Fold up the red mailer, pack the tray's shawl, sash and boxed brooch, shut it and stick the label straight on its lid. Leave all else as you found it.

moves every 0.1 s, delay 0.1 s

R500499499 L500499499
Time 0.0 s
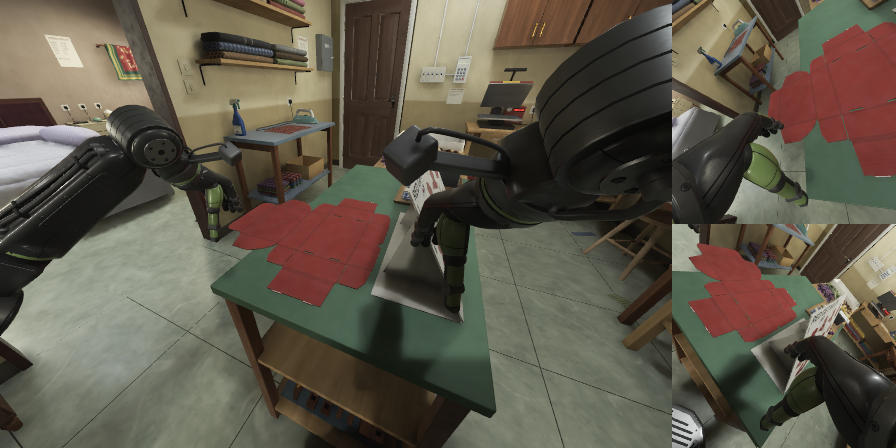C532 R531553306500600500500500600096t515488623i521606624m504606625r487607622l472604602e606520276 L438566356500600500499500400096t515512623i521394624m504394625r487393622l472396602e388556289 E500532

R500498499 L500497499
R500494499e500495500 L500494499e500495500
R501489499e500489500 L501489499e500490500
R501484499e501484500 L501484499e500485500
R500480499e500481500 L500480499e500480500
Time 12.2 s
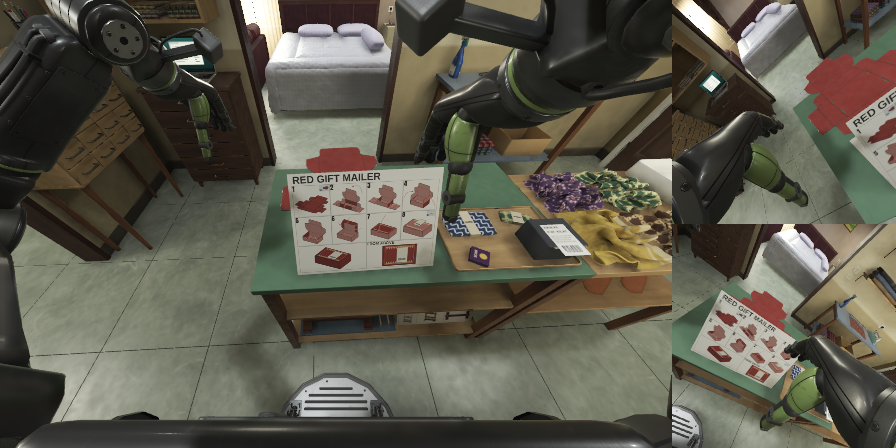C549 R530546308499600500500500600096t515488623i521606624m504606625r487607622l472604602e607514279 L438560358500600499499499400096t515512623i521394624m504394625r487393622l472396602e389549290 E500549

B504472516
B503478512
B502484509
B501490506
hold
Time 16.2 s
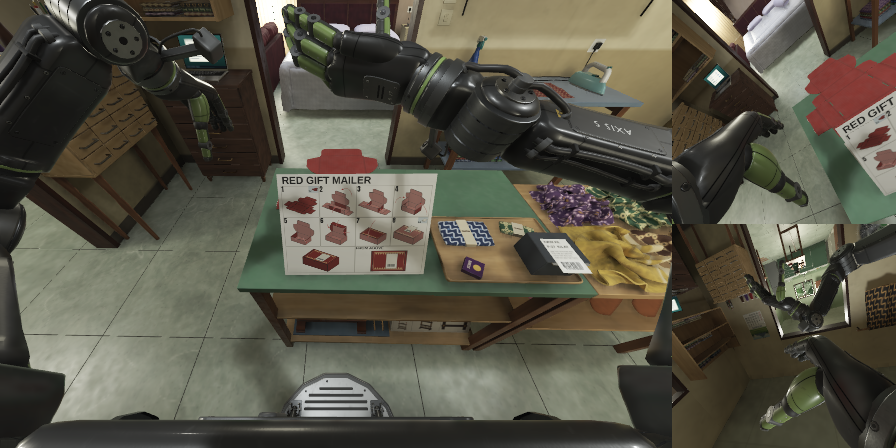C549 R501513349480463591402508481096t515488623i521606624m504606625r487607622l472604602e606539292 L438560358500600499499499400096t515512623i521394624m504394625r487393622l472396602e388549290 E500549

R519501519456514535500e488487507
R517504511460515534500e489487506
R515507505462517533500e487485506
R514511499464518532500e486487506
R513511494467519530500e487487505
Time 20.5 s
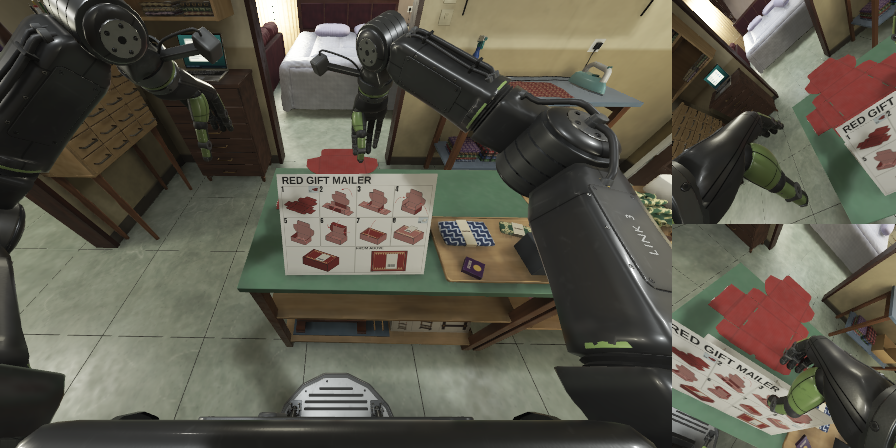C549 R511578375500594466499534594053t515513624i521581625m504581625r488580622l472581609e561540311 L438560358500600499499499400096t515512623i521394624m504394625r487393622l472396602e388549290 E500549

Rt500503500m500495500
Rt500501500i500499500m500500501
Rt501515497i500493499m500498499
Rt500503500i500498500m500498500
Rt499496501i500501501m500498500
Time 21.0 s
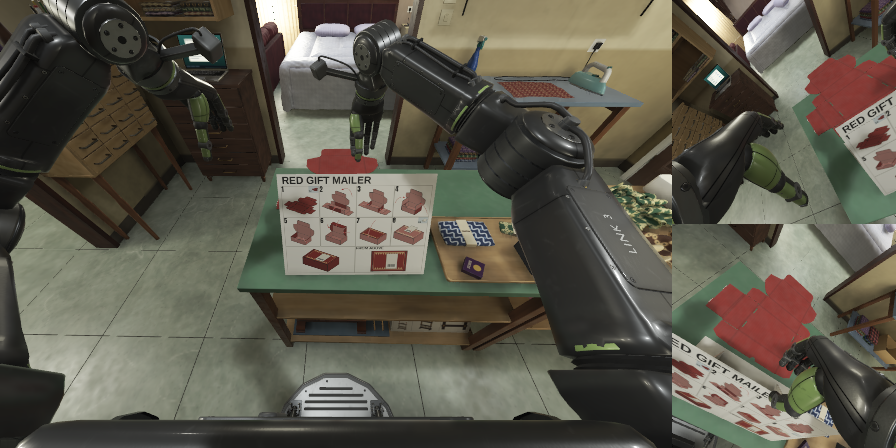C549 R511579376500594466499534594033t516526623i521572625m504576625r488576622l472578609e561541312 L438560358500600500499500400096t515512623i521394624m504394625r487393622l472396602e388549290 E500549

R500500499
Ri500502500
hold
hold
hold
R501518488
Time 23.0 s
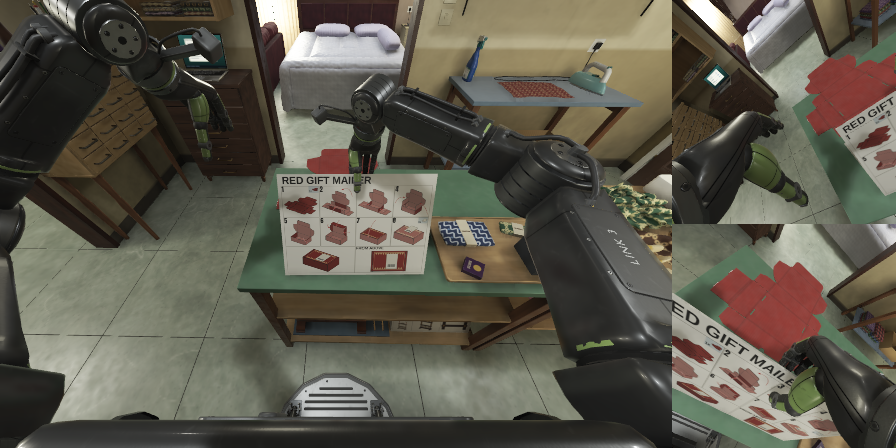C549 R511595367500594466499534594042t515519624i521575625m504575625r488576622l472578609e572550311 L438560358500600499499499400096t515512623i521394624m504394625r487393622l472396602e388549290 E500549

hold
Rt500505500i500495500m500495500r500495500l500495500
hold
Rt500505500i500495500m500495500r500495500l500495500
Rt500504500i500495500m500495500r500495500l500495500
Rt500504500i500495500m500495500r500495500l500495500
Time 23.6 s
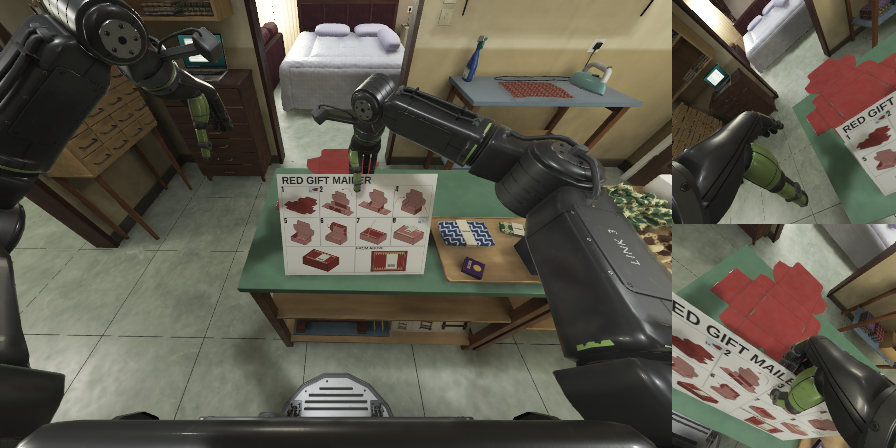C549 R511595367500594466499534594030t515524624i521569625m504569625r488570622l472572609e572550311 L438560358500600499499499400096t515512623i521394624m504394625r487393622l472396602e388549290 E500549

Rt500504500i500495500m500495500r500495500l500495500
Rt500505500i500495500m500495500r500495500l500495500
Rt500505500i500495500m500495500r500495500l500495500
Rt500505500i500495500m500495500r500495500l501495500
Rt500505500i500495500m500495500r500494500l501495500
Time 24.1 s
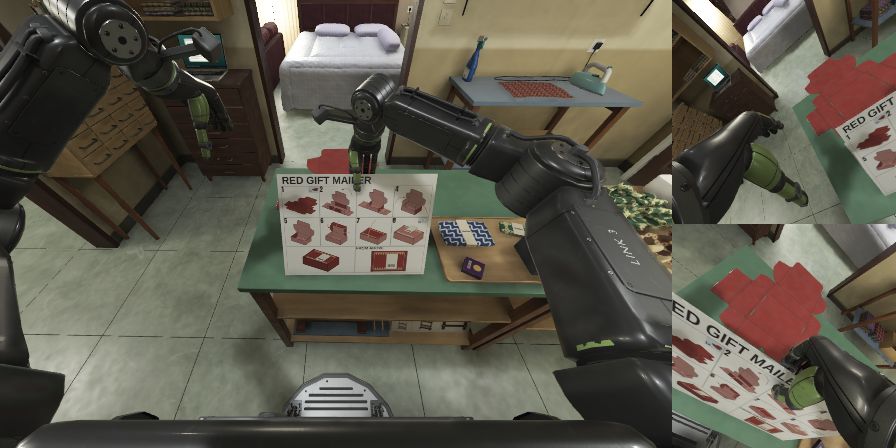C549 R511595367500594466499534594015t515531625i521561625m504561625r488561622l472564609e572550311 L438560358500600499499499400096t515512623i521394624m504394625r487393622l472396602e388549290 E500549

Rt500505500i500495500m500495500r500494500l500495500
Rt500505500i500495500m500495500r500494500l500495500
Rt500505500i500494500m500495500r500494500l500495500
Rt500500499i500494500m500495500r500495500l500495500
Rt500503498i500499499m500500499r500495500l500494500
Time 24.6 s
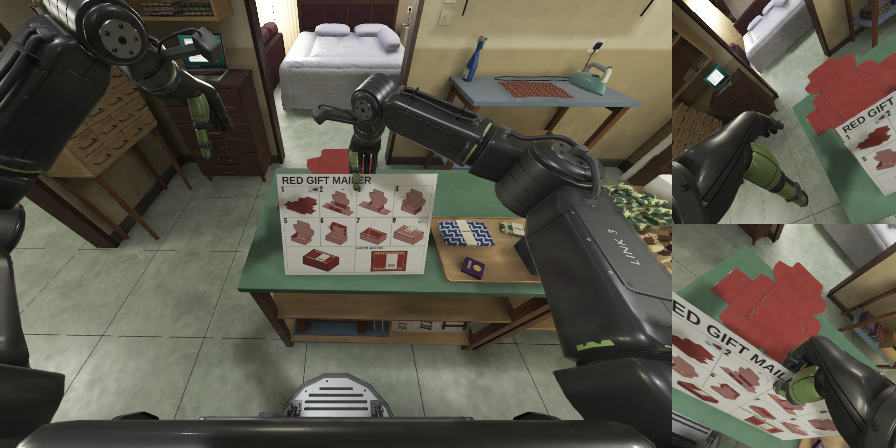C549 R511595367500594466499534594002t515536625i521553626m504553626r488553622l472556609e572550311 L438560358500600500499500400096t515512623i521394624m504394625r487393622l472396602e388549290 E500549

Rt501510497i500497498m500499499r500498499
Rt502517494i499494496m500498498r500496498
Rt502521493i499492497m500496498r501496498
Rt502519493l501498499
Rl501497499
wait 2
R501498499
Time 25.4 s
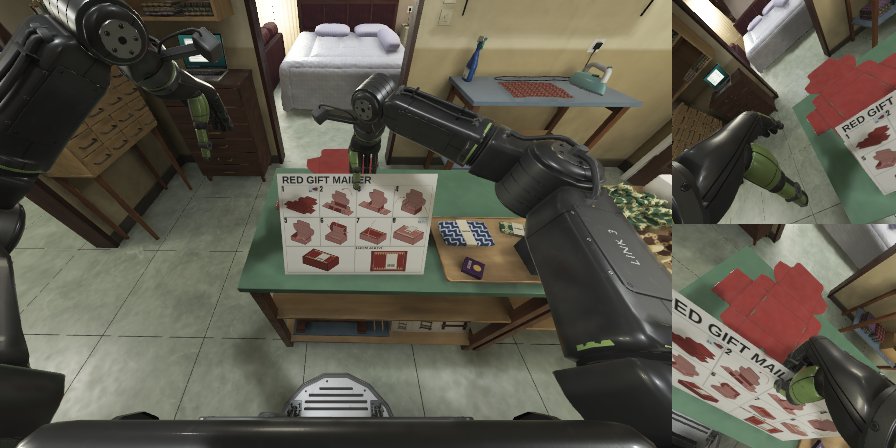C549 R511595367500594466498534594000t515538624i520551625m504552624r488551622l472553610e572550311 L438560358500600499499499400096t515512623i521394624m504394625r487393622l472396602e388549290 E500549

R501496499
R501494499
R501492499
R501492499
R501492498i500491496
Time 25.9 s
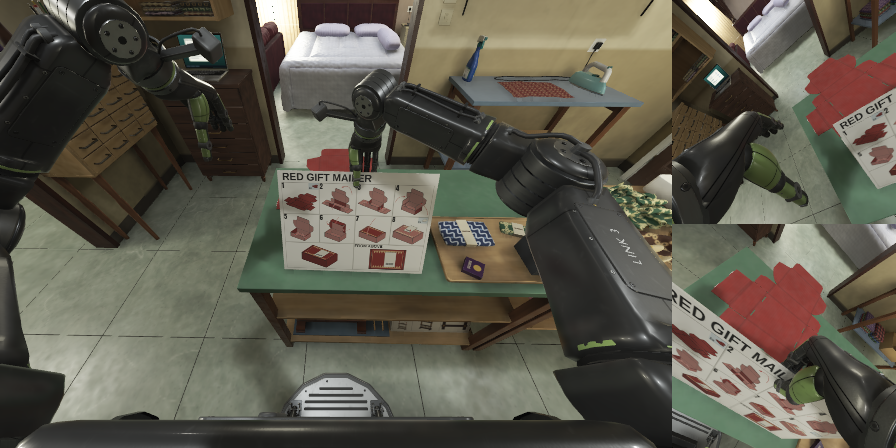C549 R511593367500594466499534594000t515539624i520552625m504552624r488551622l472552609e571549311 L438560358500600499499499400096t515512623i521394624m504394625r487393622l472396602e388549290 E500549

R501493498
hold
hold
R501498499
hold
R501490499
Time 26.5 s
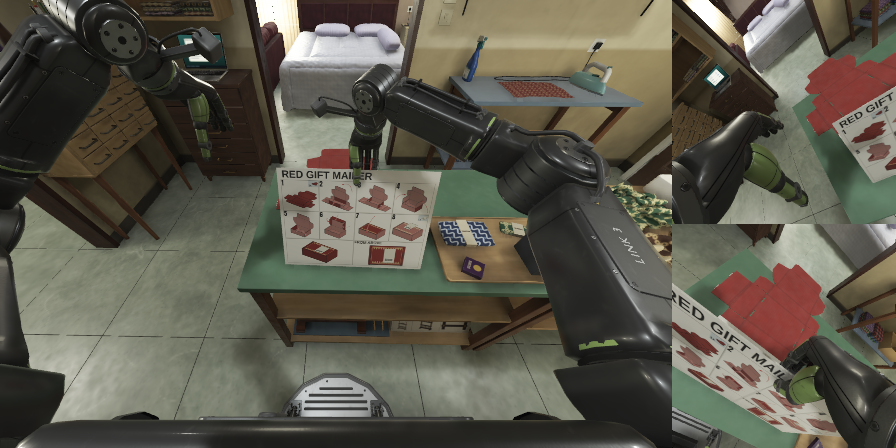C549 R511592367500594466499534594000t515539624i521552625m504552624r488551622l472551609e571548311 L438560358500600499499499400096t515512623i521394624m504394625r487393622l472396602e388549290 E500549

R501476499
R501465499
R501463498
R511469497500501500500t500518493r500499499
R529480496500504500500e518489494
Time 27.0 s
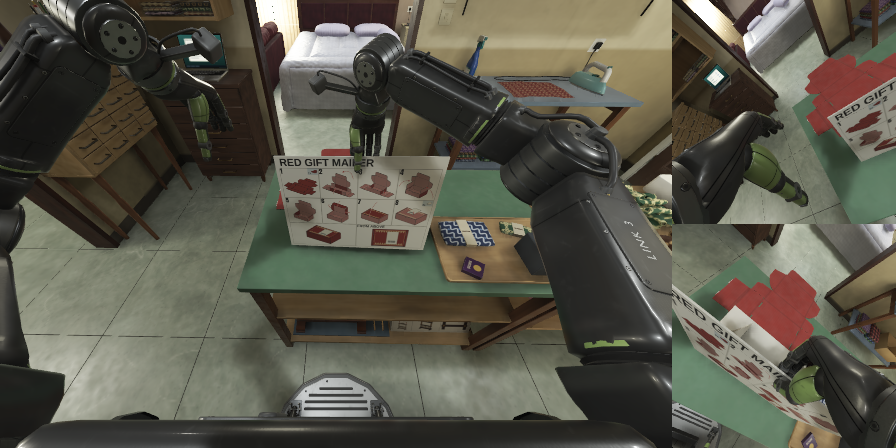C549 R512578367500594466499534594000t516539624i521552625m504552624r488550621l473550609e570541310 L438560358500600499499499400096t515512623i521394624m504394625r487393622l472396602e388549290 E500549

R544489495500506500500e531495491
R548492494500506500500e533499489
R548493494500506500500e531499488
R546493495499506500500
R545491495499506500500
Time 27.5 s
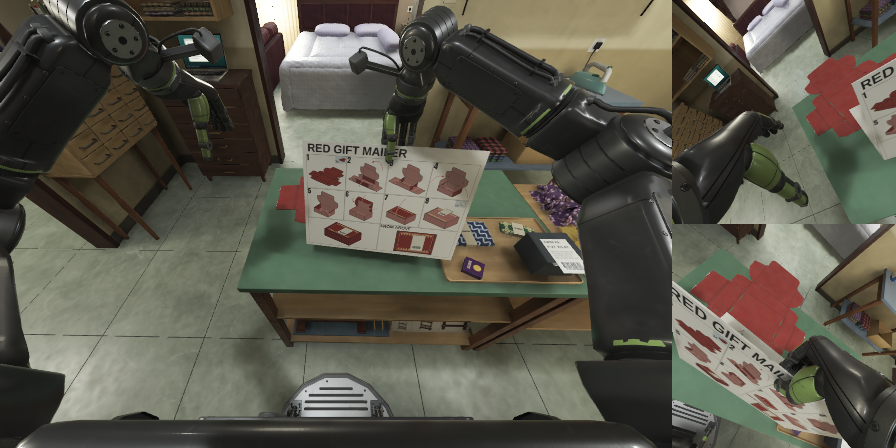C549 R534573364497594467509533594000t515539624i522553625m504552624r488551621l473550609e588539304 L438560358500600499499499400096t515512623i521394624m504394625r487393622l472396602e388549290 E500549

R544491494500506500500
R545492494500506500500
R545492494500506500500
R545491495500506500500
R545492495500506499500e519496484
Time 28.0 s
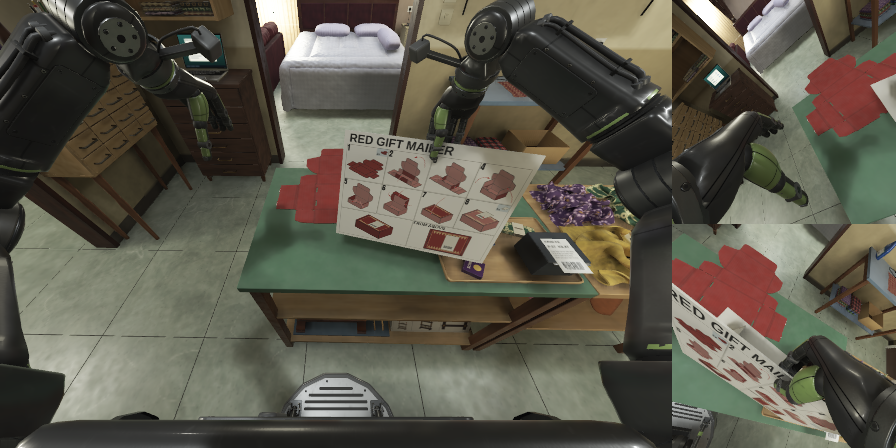C549 R558569362492594467520534592000t515539624i522553625m504552624r488551621l473550609e601540295 L438560358500600499499499400096t515512623i521394624m504394625r487393622l472396602e388549290 E500549

R545492495500506499500
R545492494500506500500
R544492494500506500500i499489495r500499500
R545491494500506500500
R535493495500505500500
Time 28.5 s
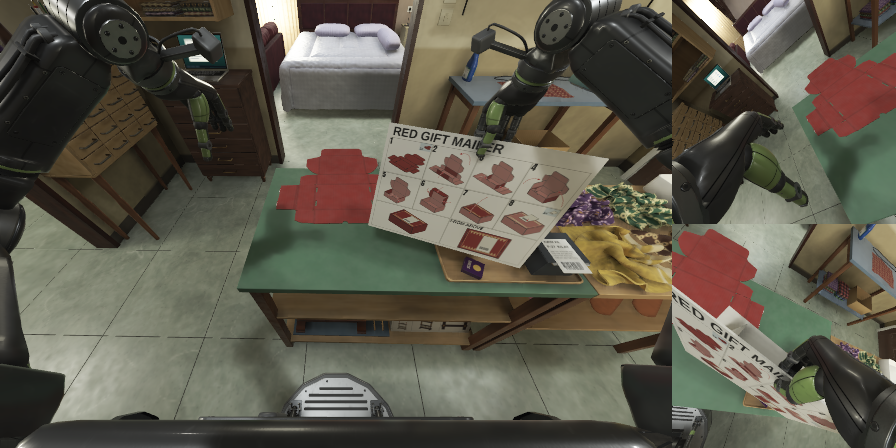C549 R582566360489594468530534589000t515539624i522552625m504552624r487551622l473550609e610539287 L438560358500600499499499400096t515512623i521394624m504394625r487393622l472396602e387549290 E500549

R516496497
hold
hold
R498498499
hold
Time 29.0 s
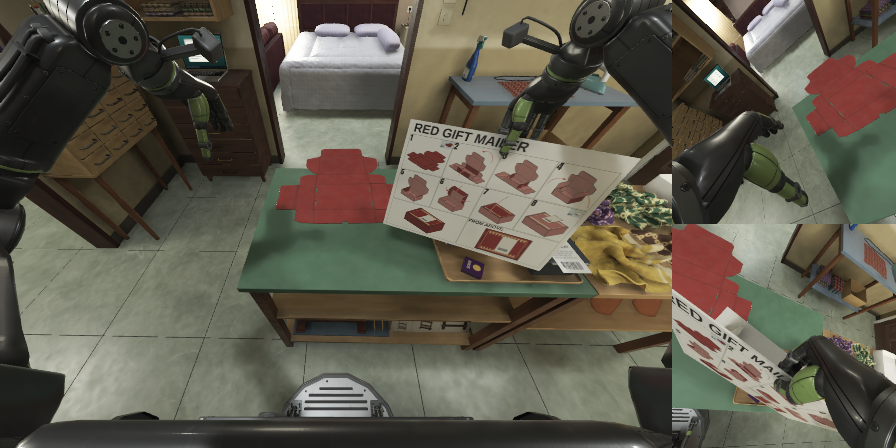C549 R589565360488594469533534588000t515539624i522552625m504552624r487551622l473550609e612540286 L438560358500600499499499400096t515512623i521394624m504394625r487393622l472396602e387549290 E500549

hold
R499498498
R498498498
hold
hold
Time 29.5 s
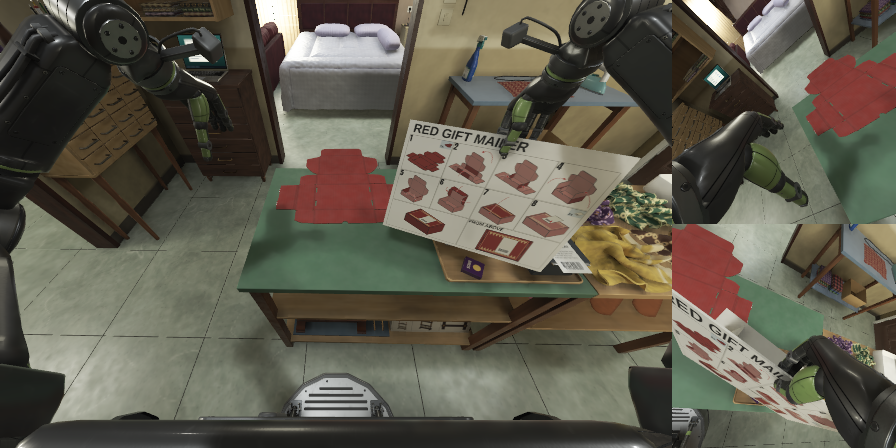C549 R589565359488594469533534588000t515539624i522552625m504552624r487551622l473550609e611540286 L438560358500600499499499400096t515512623i521394624m504394625r487393622l472396602e387549290 E500549

hold
B500499501
B499495504
R500498499 B498489510
B496481518
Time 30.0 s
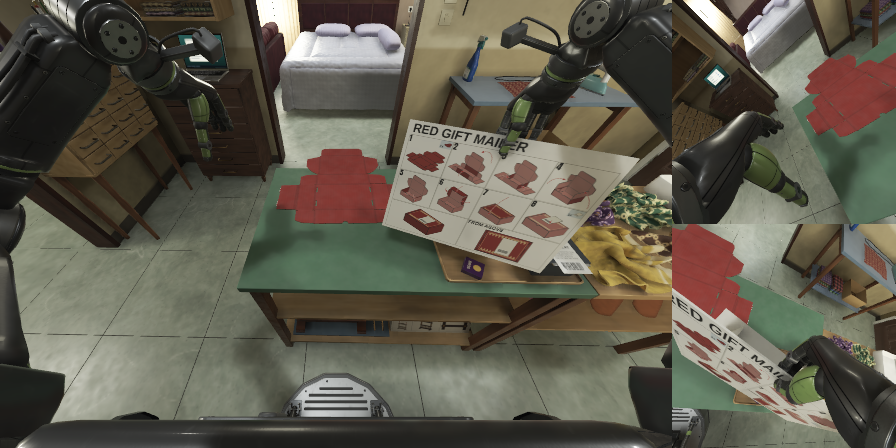C549 R589565359488594468533534588000t515539624i522552625m504552624r487551622l473550609e613540286 L438560358500600499499499400096t515512623i521394624m504394625r487393622l472396602e389549289 E500549

B494473526
B493466533
B492459539
B491453545
B490449549
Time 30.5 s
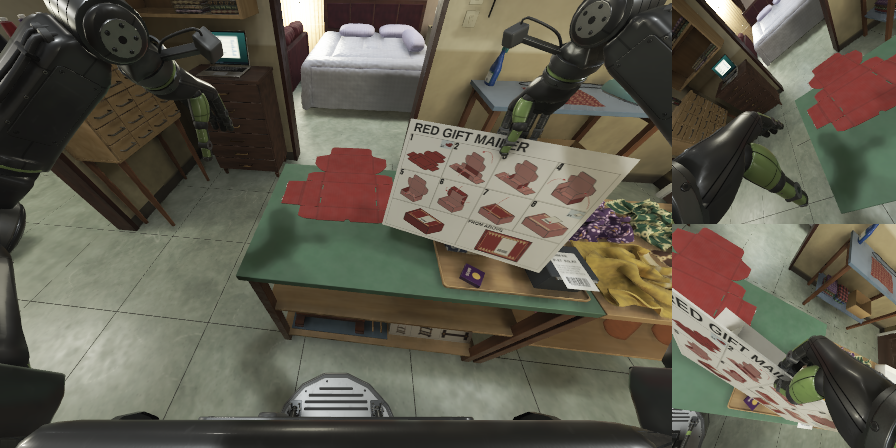C549 R589565359488594469533534588000t515539624i522552625m504552624r487551622l473550609e614540287 L438560358500600500499500400096t515512623i521394624m504394625r487393622l472396602e390549288 E500549

B490445554
B489441557
B489438560
B488436561
B488435562
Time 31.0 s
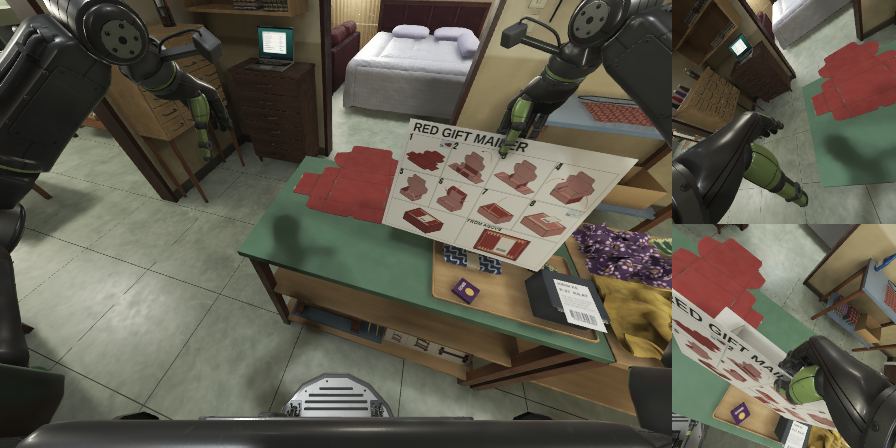C549 R589565360488594469533534588000t515539624i522552625m504552624r487551622l473550609e614540288 L438560358500600500499500400096t515512623i521394624m504394625r487393622l472396602e390549287 E500549

B489436561
B489438559
B489441557
B490445553
B491449549
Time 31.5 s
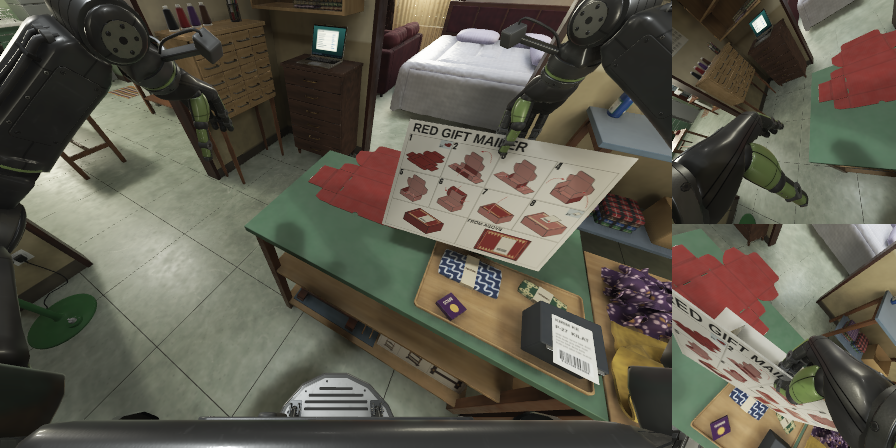C549 R589566360488594468533534588000t515539624i522552625m504552624r487551622l473550609e612540288 L438560358500600500499500400096t515512623i521394624m504394625r487393622l472396602e389549288 E500549

B491454544
B492460538
B493467533
Ri498489495r501497499 B495474525
B496482518
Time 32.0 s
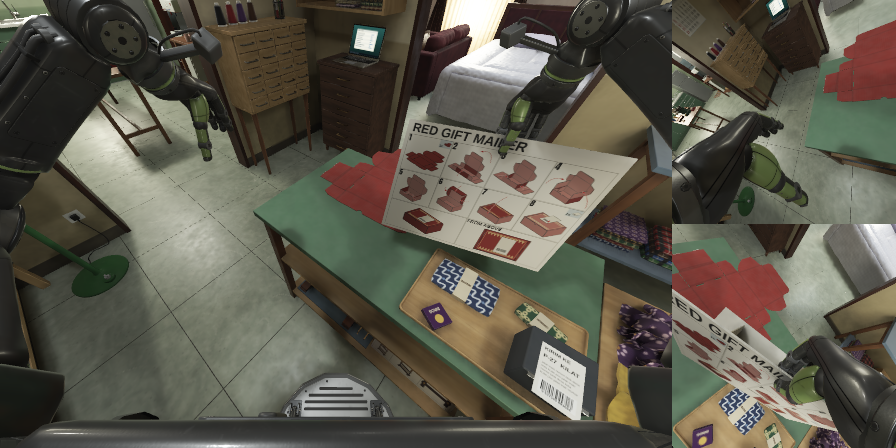C549 R588565360488594468533534588000t515539624i522552625m504552624r487551622l473550609e611540287 L438560358499600500499500400096t515512623i521394624m504394625r487393622l472396602e387549289 E500549

B498490510
hold
hold
hold
hold
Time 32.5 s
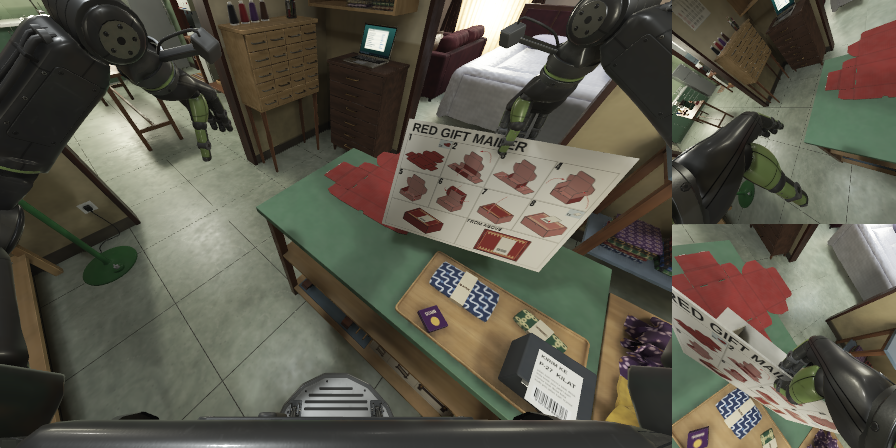C549 R588565360488594468533534588000t515539624i522552625m504552624r488551622l473550609e611539286 L438560358500600499499499400096t515512623i521394624m504394625r487393622l472396602e387549290 E500549

hold
hold
hold
hold
hold
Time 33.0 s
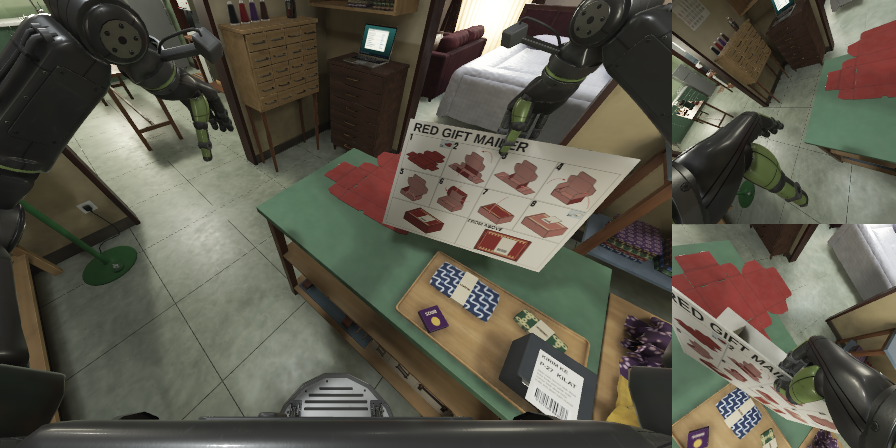C549 R589565359488594469533534588000t515539624i522552625m504552624r488551622l473550609e611540286 L438560358500600499499499400096t515512623i521394624m504394625r487393622l472396602e387549290 E500549

R516501494500504500500
R534505490500507500500
R543507488500508500500
R543507489500508500500
R542506489500509500500
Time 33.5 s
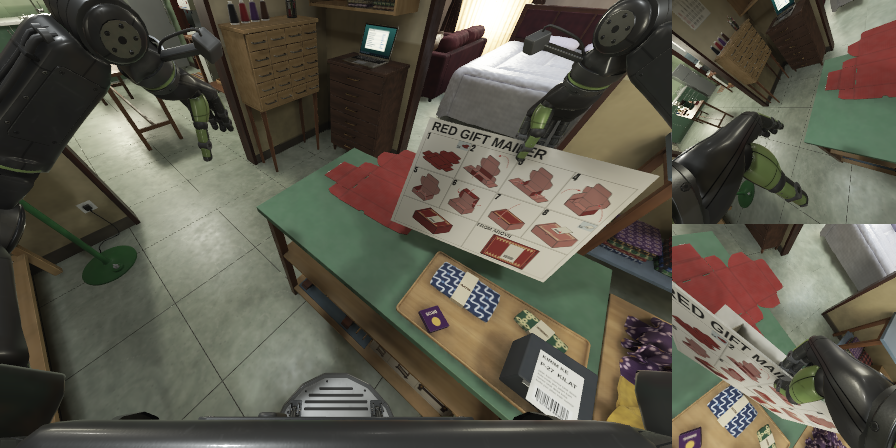C549 R603568356485594470541534585000t515539624i522552625m504552624r488551622l473550609e617542279 L438560358500600499499499400096t515512623i521394624m504394625r487393622l472396602e387549290 E500549

R540506489500509500500
R539506489500508499500i498488494r500499500
R539506489500508499500
R540506489500509500500e505500491
R541507489500509500500i499489495r500497499e504500492
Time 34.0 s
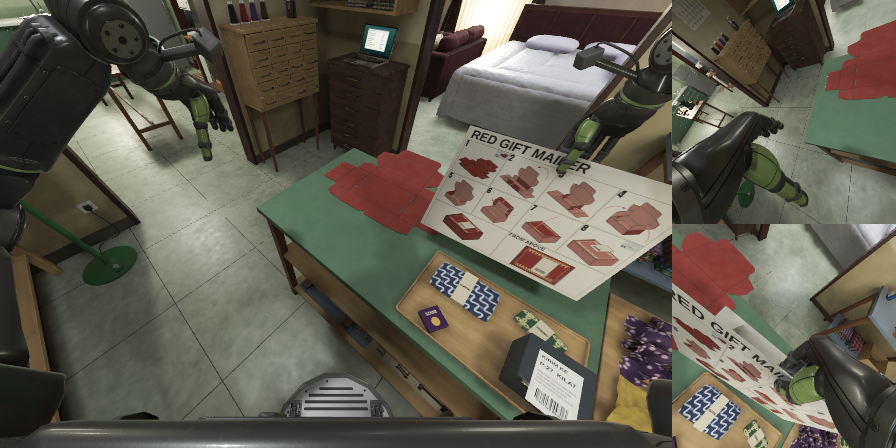C549 R625573351480594472554534577000t515539624i520552624m504552624r488551622l473550609e622544272 L438560358500600499499499400096t515512623i521394624m504394625r487393622l472396602e387549290 E500549

R540506489500508500500e503500495
R538507489500508499500
R527511491500505499500
R515516492
R509517493
